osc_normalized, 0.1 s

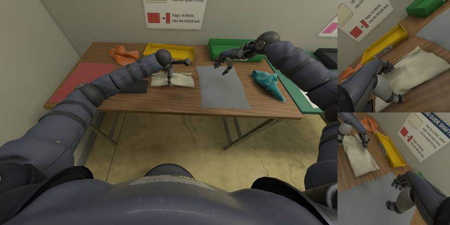R 662 -252 951, 7 5 -100, 85 53 8, 45, tips 15 17 124, 21 77 125, 4 77 125, -12 77 122, -28 79 110. L 652 25 889, 3 -3 -100, -100 2 -4, 83, tips 15 2 124, 21 -96 125, 4 -96 125, -13 -97 122, -28 -95 107. Base. Head 3 58. Camera 119 3 1351, 53 3 -85, 5 -100 0

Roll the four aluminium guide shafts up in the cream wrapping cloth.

[0.000, 0.000, 0.000, 0.000, 0.000, 0.000, 0.06, 0.000, 0.000, 0.000, 0.000, 0.000, 0.000, 0.000, 0.000, 0.000, 0.000, 0.000, 0.000, 0.000, 0.000, 0.000, -0.002, 0.037, 0.055, 0.000, 0.000, 0.000, -0.81, 0.000, 0.010, 0.000, 0.000, -0.009, 0.000, 0.000, -0.010, 0.000, 0.000, -0.008, 0.000, 0.002, -0.006, -0.006, 0.000, 0.000, 0.000, 0.000, 0.000]
